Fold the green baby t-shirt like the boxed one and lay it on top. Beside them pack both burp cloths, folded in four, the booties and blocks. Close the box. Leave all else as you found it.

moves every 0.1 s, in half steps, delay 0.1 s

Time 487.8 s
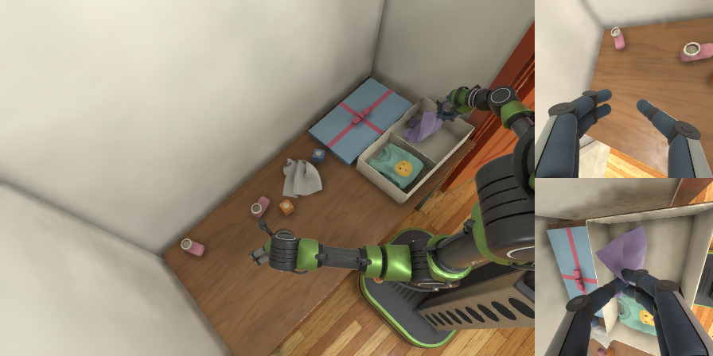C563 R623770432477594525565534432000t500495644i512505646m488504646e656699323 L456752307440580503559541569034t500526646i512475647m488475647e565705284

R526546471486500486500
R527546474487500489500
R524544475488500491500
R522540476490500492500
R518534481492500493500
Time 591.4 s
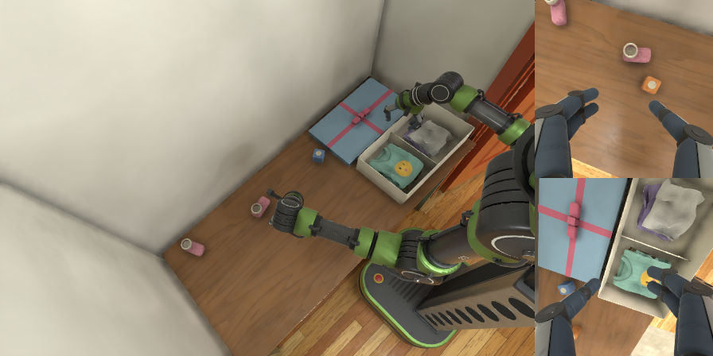C563 R576756419495600506593507463064t500459645i512540647m488540647e657704351 L469765345466593512555509583069t500544646i512457647m488457647e556703289

R381462470499474497500 L449460545505486498500
R380464471499476497500 L449460543505486498500
R380466473496476499500 L451460543505486498500
R378466477496476499500 L454460542504486500500
R377468479496476499500 L454460542503486499500
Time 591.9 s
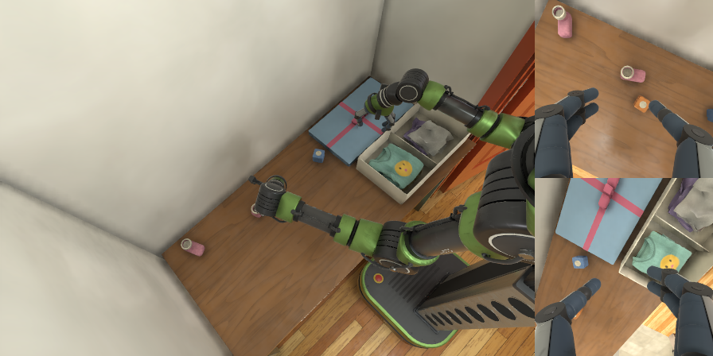C563 R553749413497600505598504479064t500459645i512540647m488540647e644704361 L458758354467594512546506588069t500544646i512457647m488457647e547701294

R377470481496476499500 L455460540503488499500
R377472481497476497500 L455460540503488497500
R376472483496476499500 L457460539505488498500
R377474485498478499500 L458458537505486498500
R385476488498478499500 L463462535503488499500
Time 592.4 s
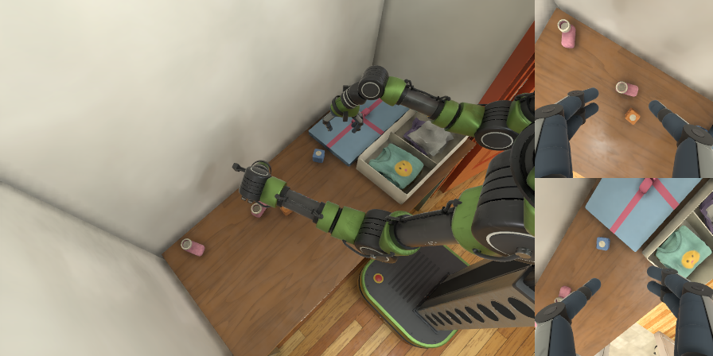C563 R523743409499600501600501498064t500459645i512540647m488540647e617696372 L447749364467594511537502593069t500544646i512457647m488457647e535696301

R397480490498480499500 L467464530503488499500
R417484494498484499500 L474470524503492499500
R438488495498488499500 L483476517503494499500
R465492497 L492484510
hold
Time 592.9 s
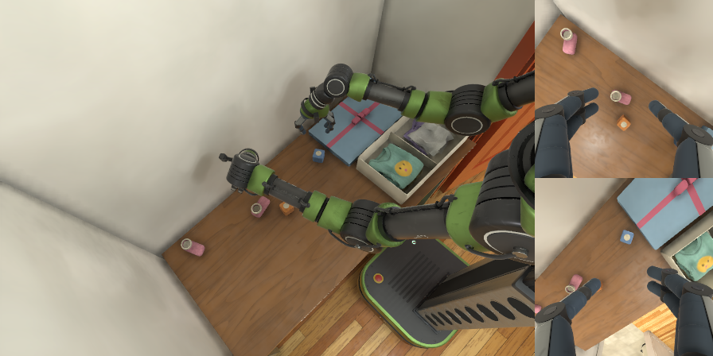C563 R504740408501600500599499510064t500459645i512540647m488540647e602687376 L441743369468594510531500595069t500544646i512457647m488457647e530693305

hold
hold
hold
hold
hold
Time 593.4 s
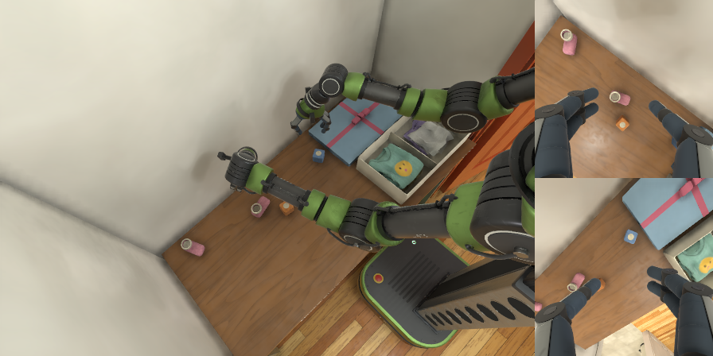C563 R502740407500600500599500512064t500459645i512540647m488540647e600685377 L440742370468594510530500595069t500544646i512457647m488457647e529693305

hold
R504498501
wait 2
B500502500
B500509500
B500519501
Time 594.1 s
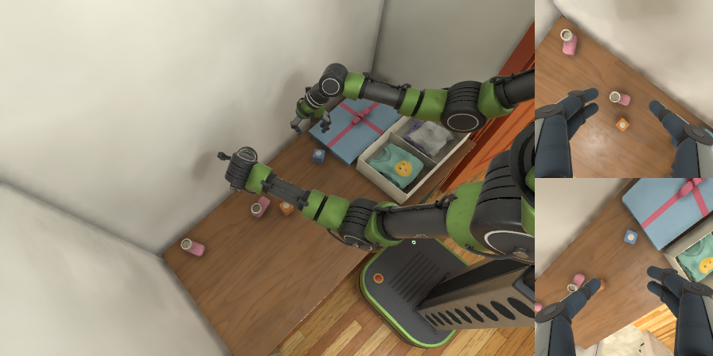C563 R502740408500600500599500512064t500459645i512540647m488540647e599685377 L440742369468594510530500595069t500544646i512457647m488457647e529693305

B500529502
B500538502
B500545503
B500551503
B500555503
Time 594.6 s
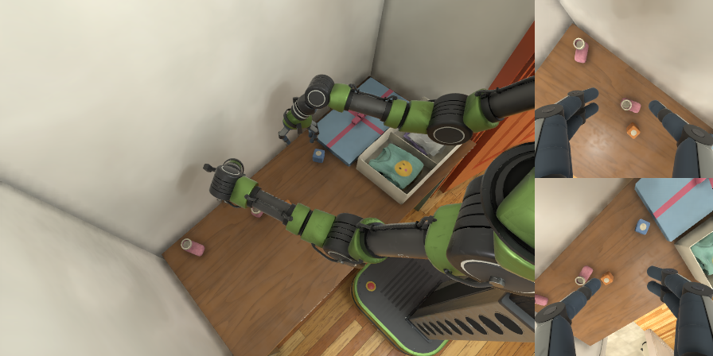C563 R489740396500600500599500512064t500459645i512540647m488540647e586685366 L428742358467594510529500596069t500544646i512457647m488457647e516693294

B500557503
B500558503
B500557503
B499554503
B499549503
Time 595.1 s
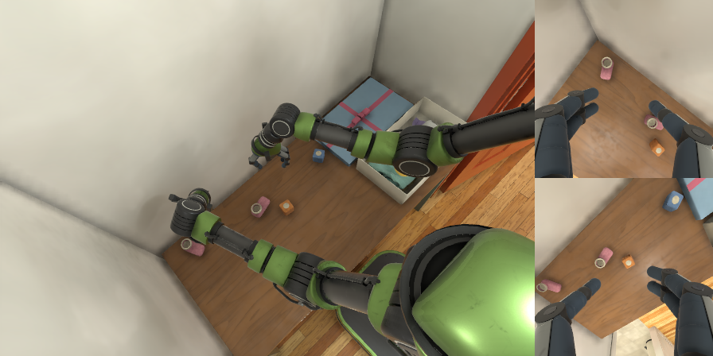C563 R464740374500600500599500513064t500459645i512540647m488540647e563685345 L403742335468594510528500596069t500544646i512457647m488457647e493693272

B500543503
B500535502
B500527502
B500517501
B500508501
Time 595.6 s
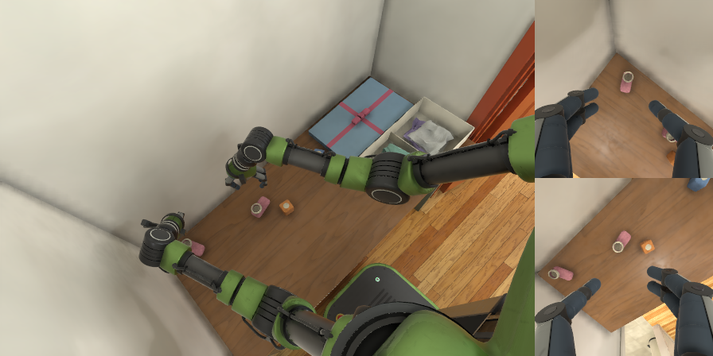C563 R447740358501600500599499514064t500459645i512540647m488540647e546685331 L387742318468594509527500596069t500544646i512457647m488457647e478693257

hold
L506496502
hold
hold
hold
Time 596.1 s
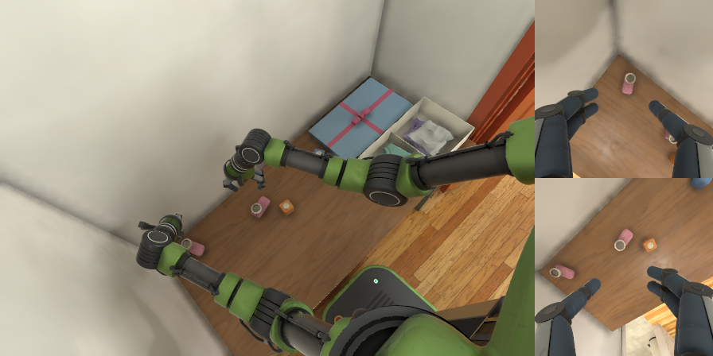C563 R446740358500600500599500514064t500459645i512540647m488540647e545685329 L386742318467594509527500596069t500544646i512457647m488457647e476693255

hold
hold
hold
hold
hold
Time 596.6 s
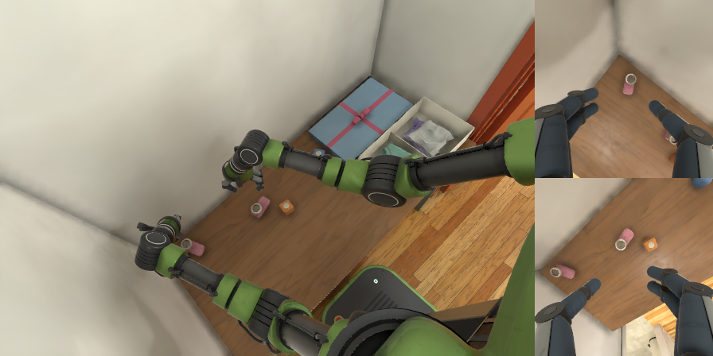C563 R445740357500600500599500514064t500459645i512540647m488540647e544685329 L385742317467594509527500596069t500544646i512457647m488457647e476693255

hold
hold
R503500499 L503500499
R503508499e497506503 L503506499e497508503
R504520500e497518503 L504518500e497520503
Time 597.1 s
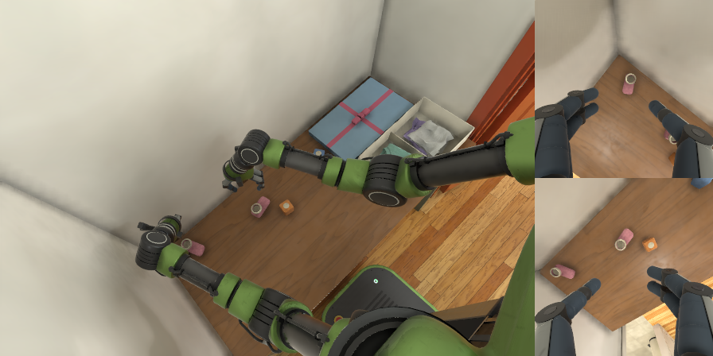C563 R446740357500600500599500514064t500459645i512540647m488540647e544685329 L385742317467594509527500596069t500544646i512457647m488457647e476693255

R504534500e497534503 L504534500e497534503
R504546502e497542503 L504546502e497544503
R504558502e497548503 L502558501e497548503
R502558501e497550503 L502558501e497550503
R503558499e497550501 L503558499e497550503
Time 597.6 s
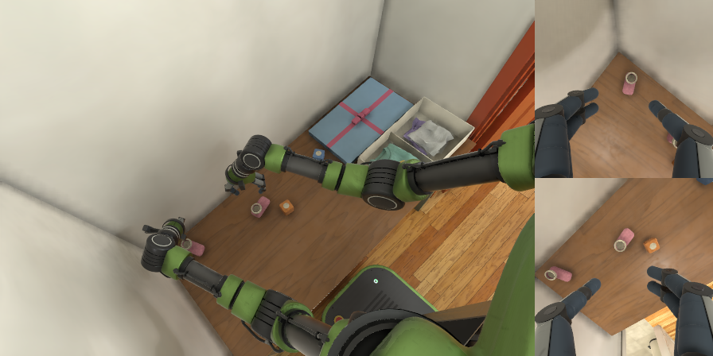C563 R446748357500600500599500514064t500459645i512540647m488540647e544692329 L385750317467594509527500596069t500544646i512457647m488457647e476700255

R503552499e497550501 L503552499e497550501
R504552500e497550501 L504552500e497550501
R504548500e497550503 L504548500e497550503
R503550499e497550503 L504548500e497550503
R503550499e495550502 L503548499e497550503
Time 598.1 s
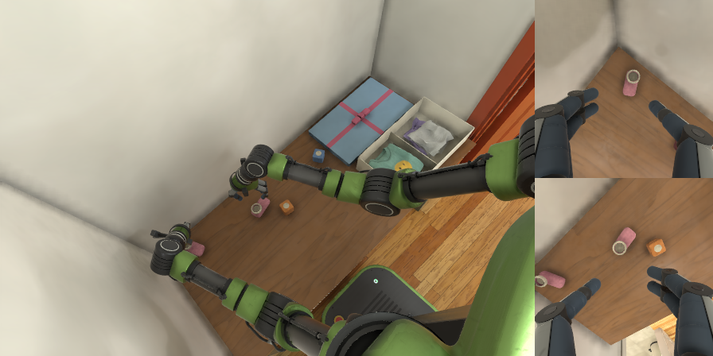C563 R446760357500600500599500514064t500459645i512540647m488540647e545704329 L385763317467594509527500596069t500544646i512457647m488457647e476711255

R503552499e497550503 L503550499e497550503
R502548501e497550503 L502548501e497550503
R502550501e497550503 L502550501e497550503
R504548500e497550503 L502548501e497550503
R504550500e497550501 L503550499e497550503
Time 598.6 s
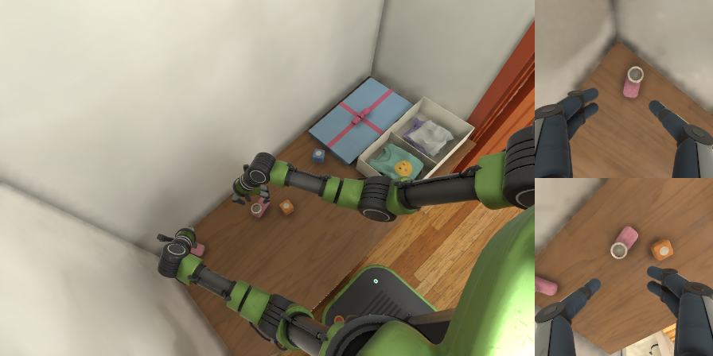C563 R446771357500600500599500514064t500459645i512540647m488540647e544715329 L385774317467594509527500596069t500544646i512457647m488457647e476723255

R504550500e497550501 L503548499e497550501
R503550499e497550503 L503550499e497550501
R503550499e497550503 L504548500e497550503
R503544499e497548503 L504544500e497550503
R502532501e497544503 L504532500e497546503
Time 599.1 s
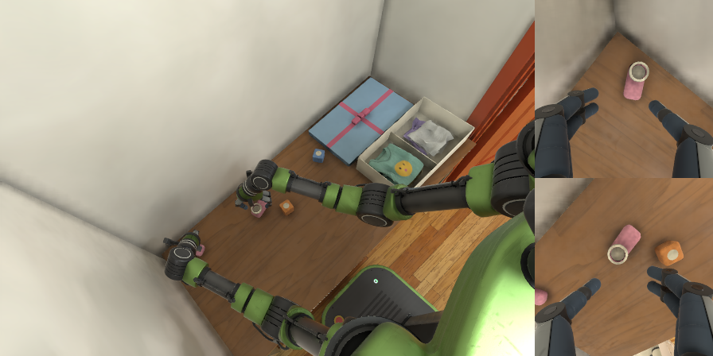C563 R446784357500600500599500514064t500459645i512540647m488540647e544729329 L385786317467594509527500596069t500544646i512457647m488457647e476736255

R502518501e497530503 L502518501e497530503
hold
L502500501
hold
hold
R500506504 L499504508500504500500
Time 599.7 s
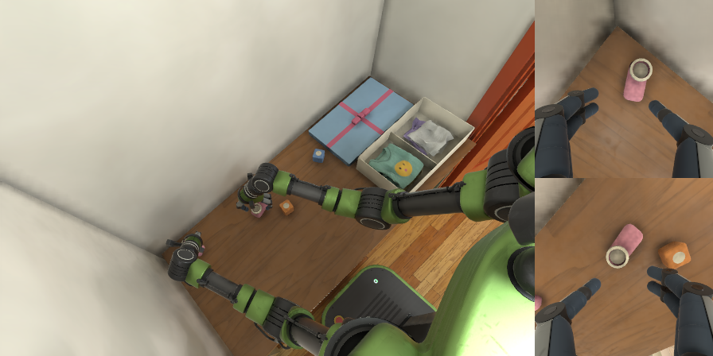C563 R446787357500600500599500514064t500459645i512540647m488540647e544733329 L385789317467594509527500596069t500544646i512457647m488457647e476740255

R495512511500502500500 L493510517499506497500
R490520518 L484520528499510497500
R487528521501504498500 L478530536498514495500
R488534519 L477538536498516495500
R489538515501504498500 L478542532498516495500
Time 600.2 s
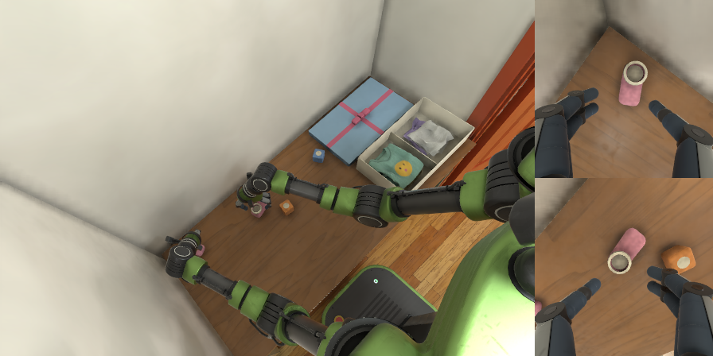C563 R444790359501600500599499513064t500459645i512540647m488540647e542730331 L383793321470595510532500595069t500544646i512457647m488457647e471737258

R494544510 L482548523500512496500
R498544506 L486550518
R501544503 L489550511
R502540501 L491546507
R502532501 L493536501
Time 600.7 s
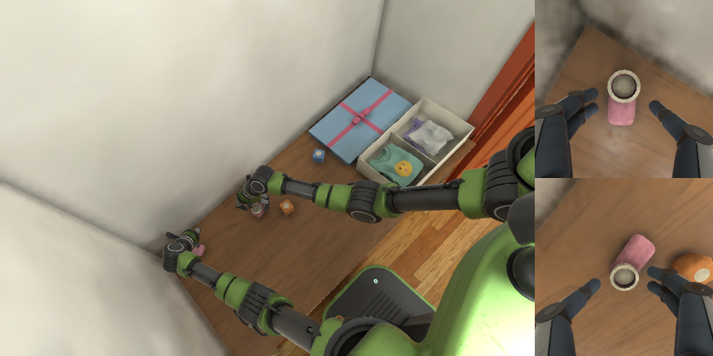C563 R442800362502600500599498512064t500459645i512540647m488540647e538726333 L378804327473596512540500592069t500544646i512457647m488457647e460727264

R504526500 L496526498
L501514498
hold
hold
hold
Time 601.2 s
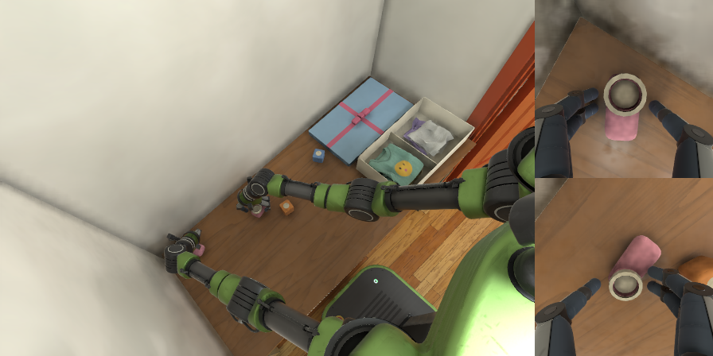C563 R442804362502600501599498511064t500459645i512540646m488540647e536725333 L377810327473596512540500592069t500544646i512457647m488457647e455722267

L503498499
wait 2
R505502498t500505500i500495501m500495500 Lt500495500i500505500m500505500
R505500498 L504494500
R505498498t500505500m500495500 Li500505500m500505500
Rt500505500i500495500m500495500 Lt500495500i500505500m500505500
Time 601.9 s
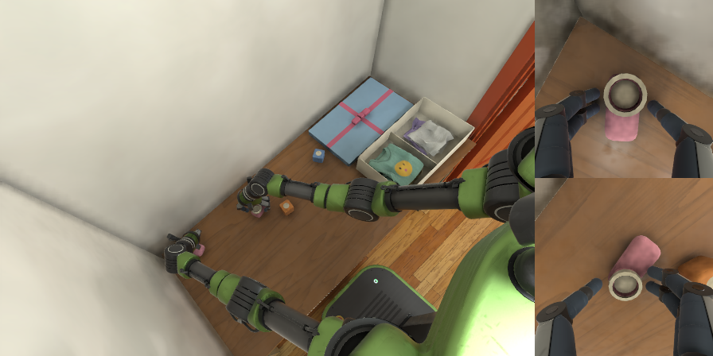C563 R442804362502600501599498511059t500462645i512540646m488537647e536725333 L377810327473596512540500592063t500541646i512460647m488460647e455722267

Rt500505500i500495500m500495500 Lt500495500i500505500m500505500
Rt500505500i500495500m500495500 Lt500495500i500505500m500505500
Rt500505500i500495500m500495500 Lt500495500i500505500m500505500
Rt500505500i500495500m500494500 Lt500494500i500505500m500505500
Rt500505500i500495500m500494500 Lt500494500i500505500m500505500
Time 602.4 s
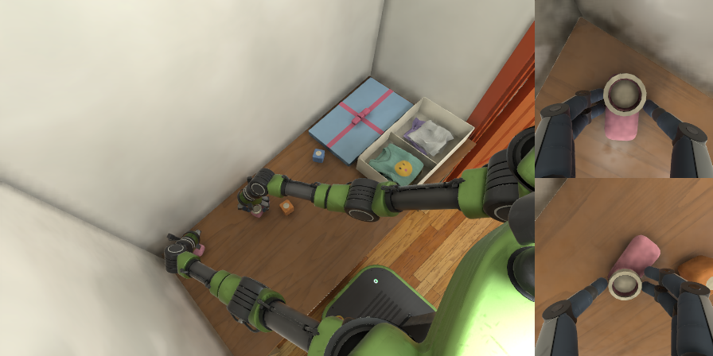C563 R442804362502600501599498511046t500469645i512535647m488530647e536725333 L377809327473596512540500592050t500534646i512467647m488467647e456722267

Rt500500499i500495500m500494500 Lt500494500i500505500m500505500
R504500500t500499500i500495500m500499500 Lt500498500i500501500m500501500
Ri500495500 Lt500495498i500504499m500503499
Ri500495500m500500499 Lt500491497i500507498m500506498
Ri500495500 Lt500489497i500509498m500508498
